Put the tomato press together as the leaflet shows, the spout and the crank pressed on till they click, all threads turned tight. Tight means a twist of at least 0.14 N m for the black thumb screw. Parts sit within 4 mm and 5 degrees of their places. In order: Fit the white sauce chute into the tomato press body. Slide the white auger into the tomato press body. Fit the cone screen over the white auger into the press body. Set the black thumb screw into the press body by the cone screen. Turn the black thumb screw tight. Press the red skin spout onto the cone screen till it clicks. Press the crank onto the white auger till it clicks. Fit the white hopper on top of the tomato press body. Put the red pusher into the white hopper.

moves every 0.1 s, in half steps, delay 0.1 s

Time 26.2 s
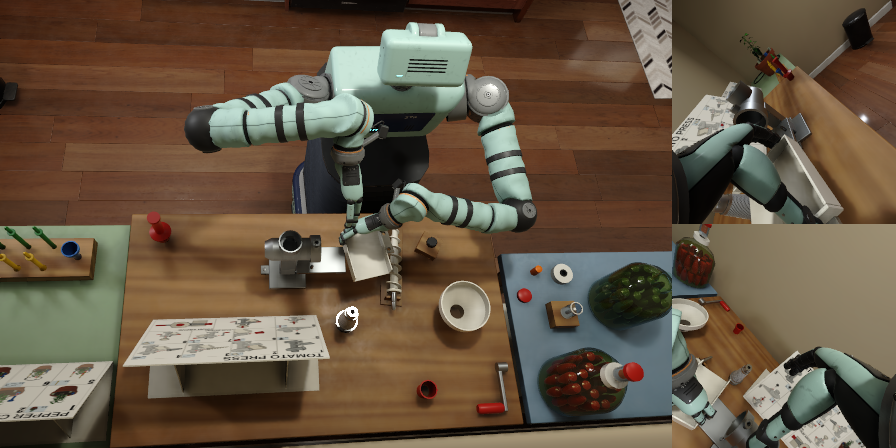C567 R543759361500600500511500401081t513490603i518589604m503590605e469738388 L558822368500600500597500526081t513517600i518409603m504409604e654793376

L459500520501524501500
L471500514499516501500t500488503i499517504m500511502
L487498507499508501500
L496496504500504500500
L499496501500502500500
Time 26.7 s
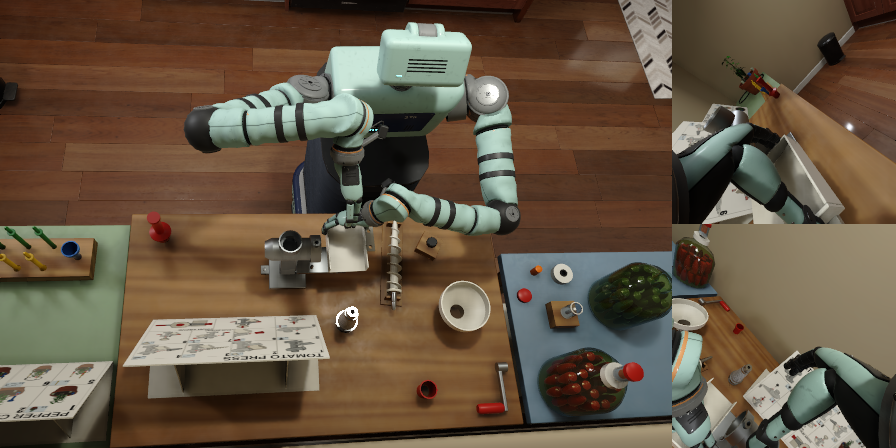C567 R543759361500600500511500401081t513490603i518589604m503590605e469738388 L549822372500600500600500509081t514517600i517409603m504409605e643794374

L499498501
L497498503499502501500
Lt497488503m500510501
L499496501500502500500
L499496501
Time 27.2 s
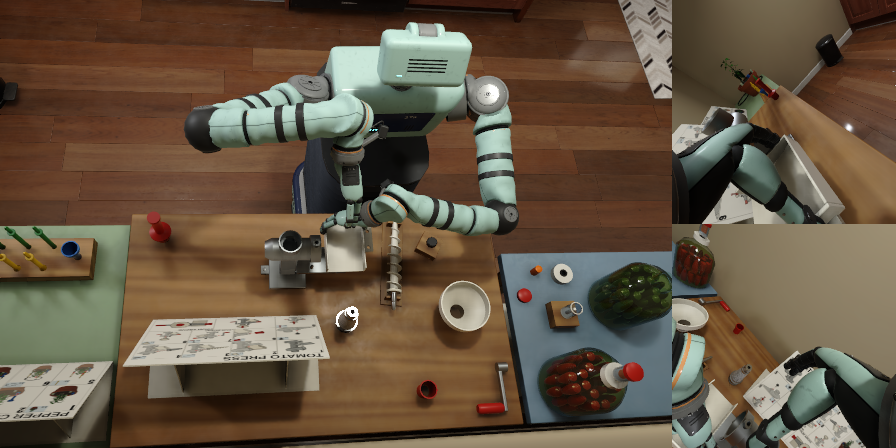C567 R542759361500600500511500401081t513490603i518589604m503590605e469738388 L548823372499600500600501507081t514517600i517409603m504409605e643794374

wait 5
L503498503
hold
L503496503
Lt497488503i500518504
hold
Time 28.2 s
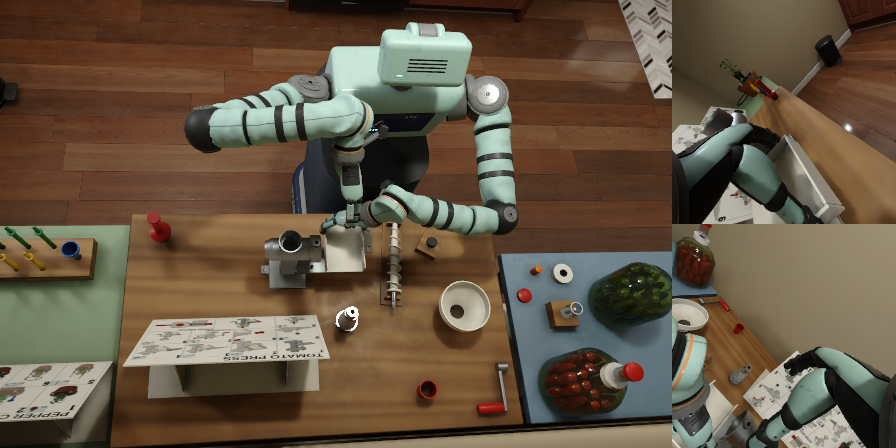C567 R543759361500600500511500401081t513490603i518589604m503590605e469738388 L548823372500600500600500507081t514517600i517409603m504409605e642794374

L497496503496500499500
L490494501493500496500
L486496500493500496500
L484502498
L486506500
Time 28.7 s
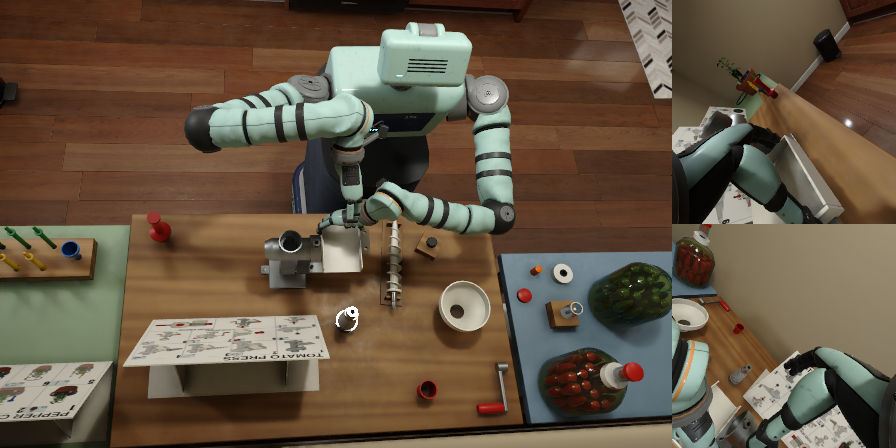C567 R542759361500600500511500401081t513490603i518589604m503590605e469738388 L545823371502600496600498507081t513517600i518409603m504409605e640793373

L491510503499500501500
L497510503
L501510501
L503510503
L501510504
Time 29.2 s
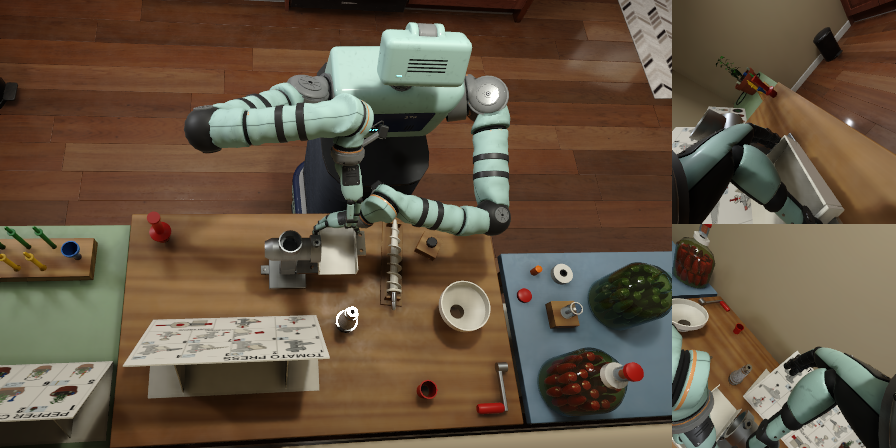C567 R543759361500600500511500401081t513490603i518589604m503590605e469738388 L544826371502600496600499507081t513517600i518409603m504409605e638795374

L500506503
L501502501
L501500501
hold
hold
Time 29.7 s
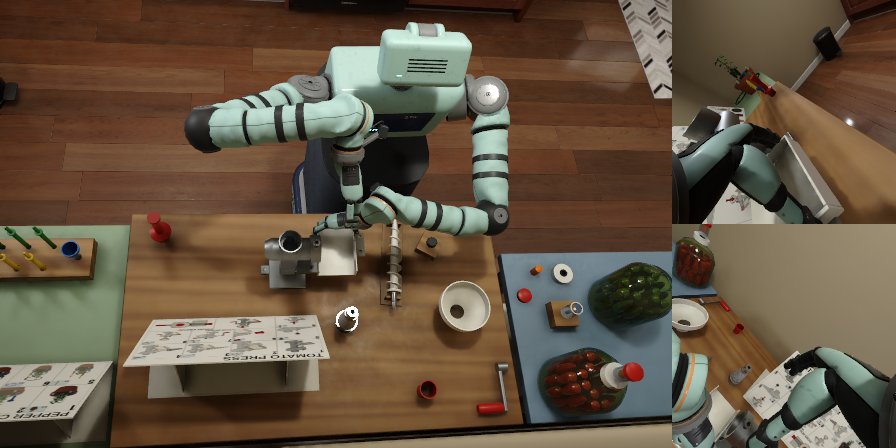C567 R543759361500600500511500401081t513490603i518589604m503590605e469738388 L543828371502600496600499507081t513517600i518409603m504410605e638797374

L504488504500496500500
L507482507500490500500
L510482513500480500500
L511486517500470500500
L512490521500466500500
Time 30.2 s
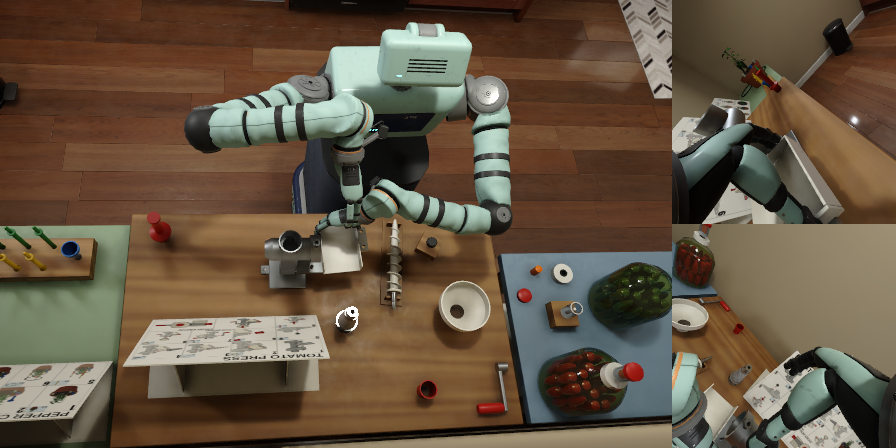C567 R543759361500600500511500401081t513490603i518589604m503590605e469738388 L545825373502600496598499522081t513517600i518409603m504410605e639793373

L511490523501466501500
L507492524501466501500e493494498
L505494526500466500500
L502494526500466500500
L499496525500464500500
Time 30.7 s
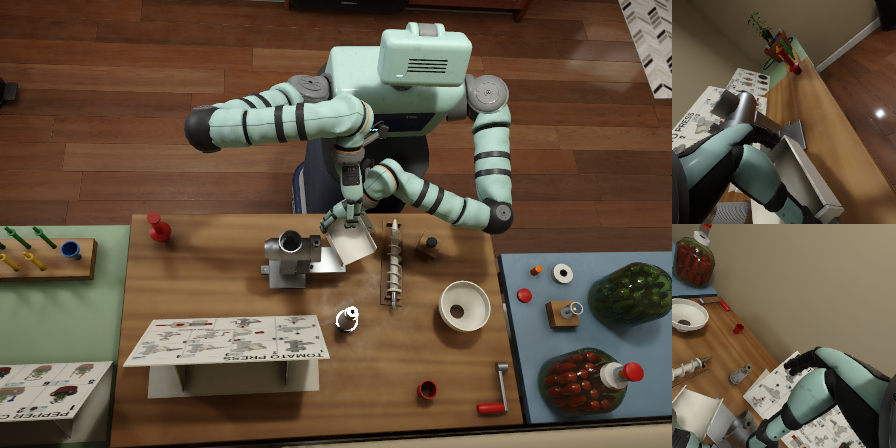C567 R543759361500600500511500401081t513490603i518589604m503590605e469738388 L547824379503600497587499549081t513517600i518409603m504410605e638791373

L499500525500464500500
L498500524500464500500
L495502524501466501500
L495508521501466501500t499488503
L498514516500464500500
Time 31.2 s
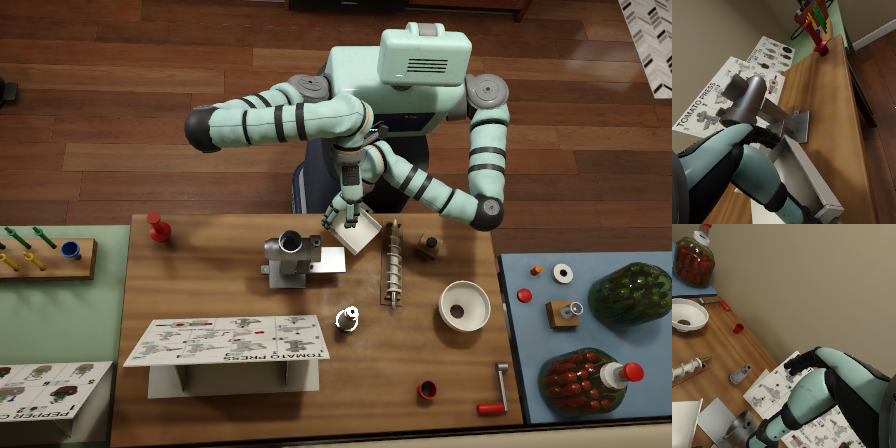C567 R542759361500600500511500401081t513490603i518589604m503590605e469738388 L545826385503600499563499578081t513517600i518409603m504410605e626783372

L500516511500464500500
L500518508500464500500
L500524503500468500500e470500506
L500542500500478500500e481528507
L501560501500490500500
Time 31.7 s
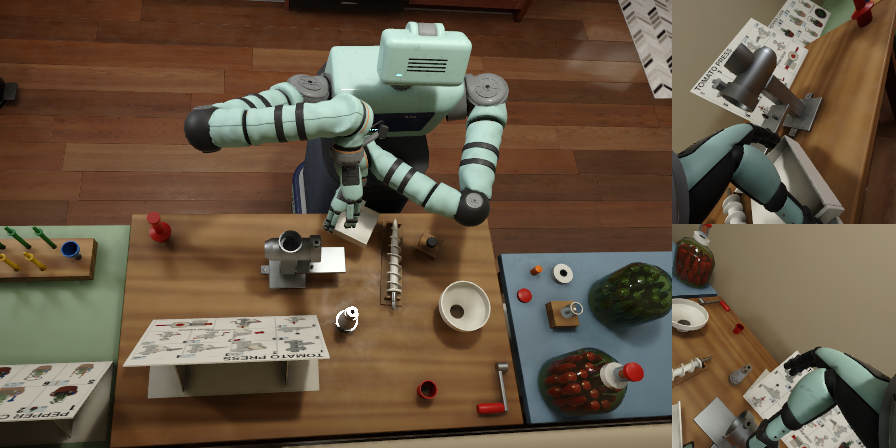C567 R542759361500600500511500401081t513490603i518589604m503590605e469738388 L545833386503600500538499592081t513517600i518409603m504410605e618780373

L501560501
L501548501
L501534504
L501524504
L501516501
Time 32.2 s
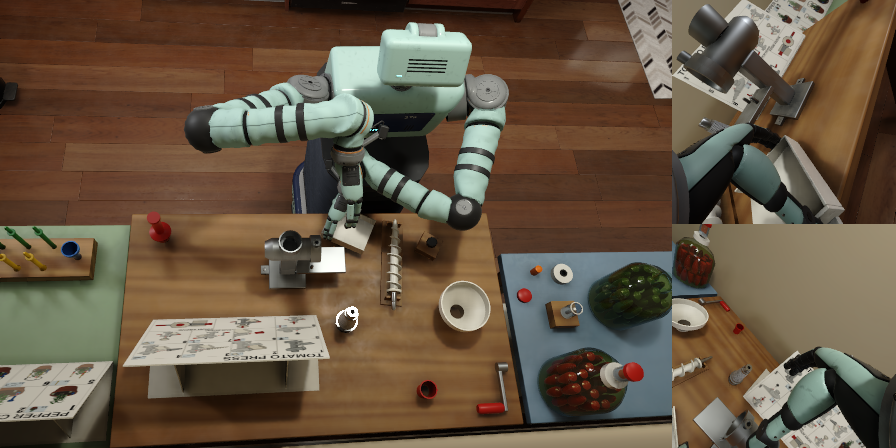C567 R543759361500600500511500401081t513490603i518589604m503590605e469738388 L545847387503600500536499593081t513517600i518409603m504410605e617790374

L501508501
L501504501
L501502501
hold
hold
Lt499494502i500509503m500505501
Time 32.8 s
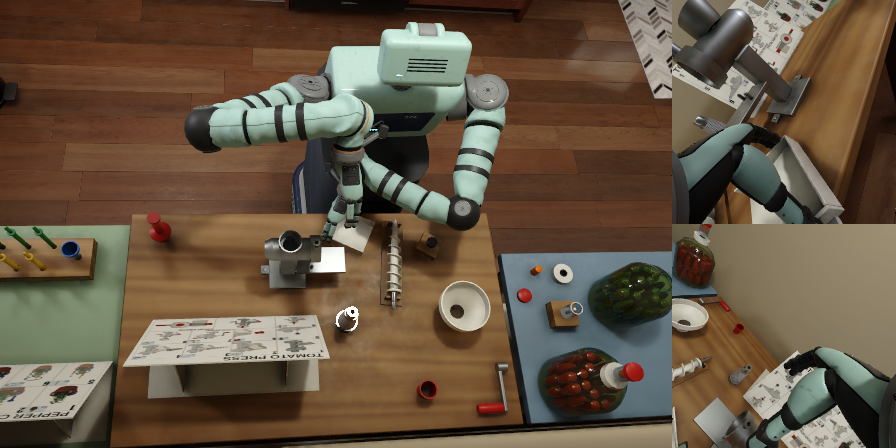C567 R543759361500600500511500401081t513490603i518589604m503590605e469738388 L545849386503600500536499593081t513517600i518409603m504410605e618793375

Lt500499500i500500501m500500501
Lt500501499i500499499m500499499
Lt500502499i500499499m500499499
Lt500502499i500499499m500498498
Lt500502498i500498498m500497498
Lt501505496i500493496m500492495
Lt499503497i500494496
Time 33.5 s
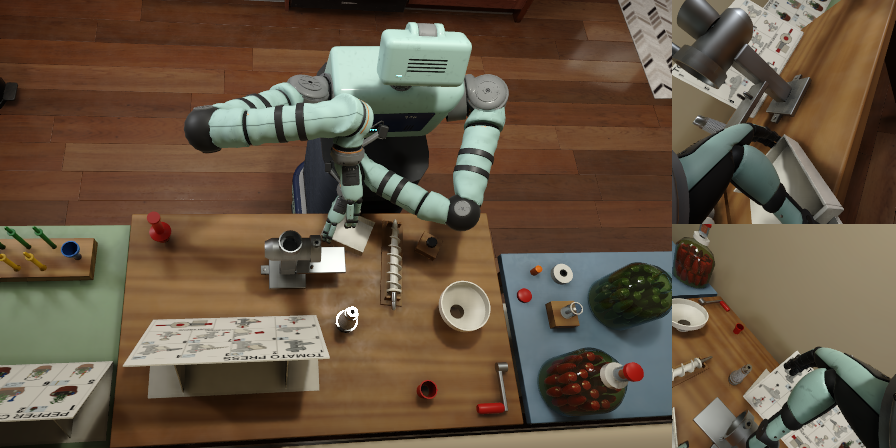C567 R542759361500600500511500401081t513490603i518589604m503590605e469738388 L545850386503600500536499593081t513522597i518405600m504405602e618793375

Lt499500499
Lt499498501
L501484501t500502498i500495496m500495496
L503458503i500495497
L501448504499504501500t500504497i500495497m500495496
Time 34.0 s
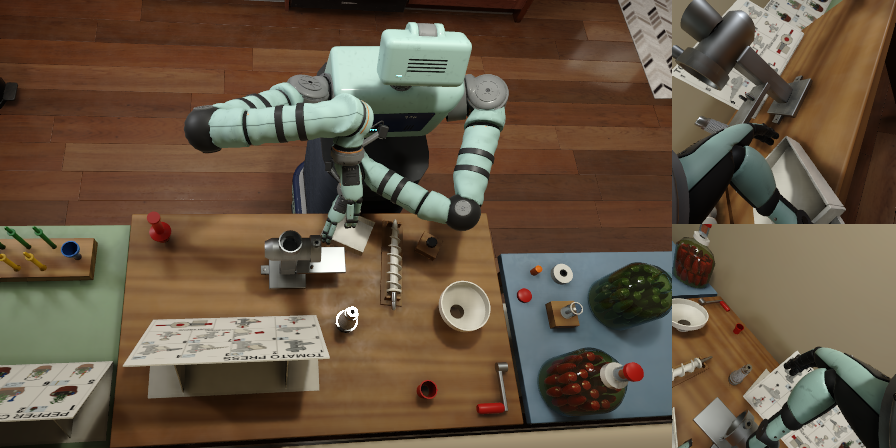C567 R543759361500600500511500401081t513490603i518589604m503590605e469738388 L545847386503600500536499593081t513524595i518399596m504398598e618792375

L500458503497514503500m500498498
L501470501494524503500
L504478501491532503500
L503482503491534503500
L506484503493536504500
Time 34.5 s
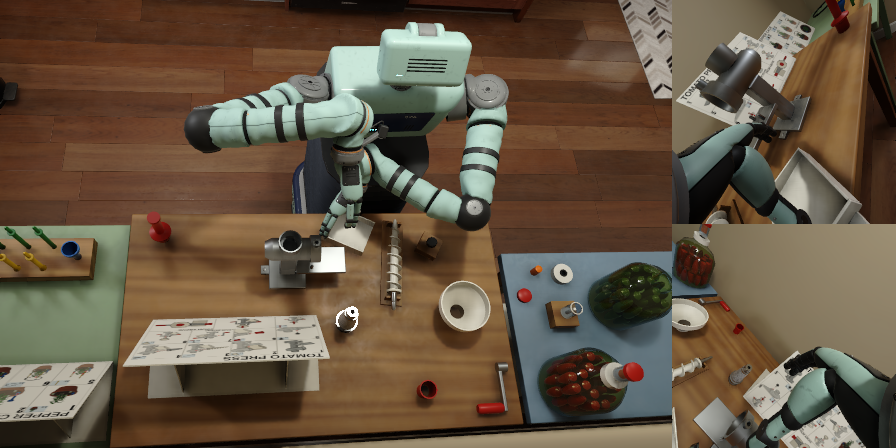C567 R543759361500600500511500401081t513490603i518589604m503590605e469738388 L545838386500600495554504584081t513527593i518395594m504395595e622788373

L507488502493536504500
L510494502490536504500
L511500500490536504500
L513504499493536504500
L513506499493536504500
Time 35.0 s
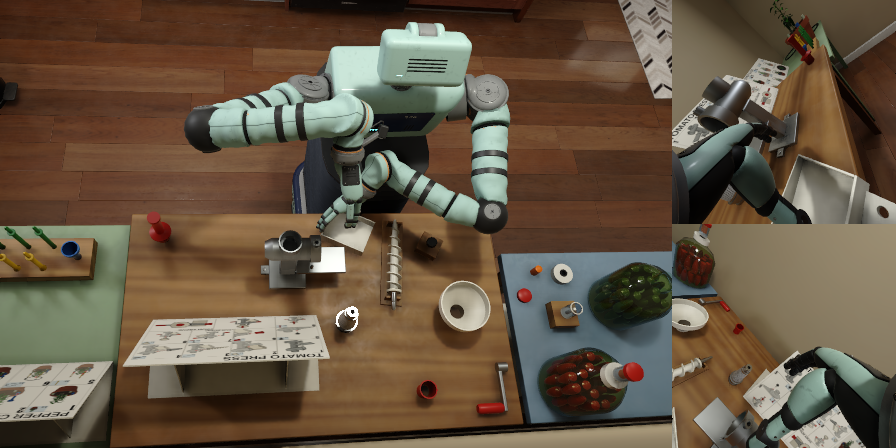C567 R543759361500600500511500401081t513490603i518589604m503590605e469738388 L547837386494599488579512560081t513527593i518395594m504395595e633790372

L516504499493536504500
L516502499491534503500
L514502497490534504500
L516500496493536504500
L517500498493536504500e538470502
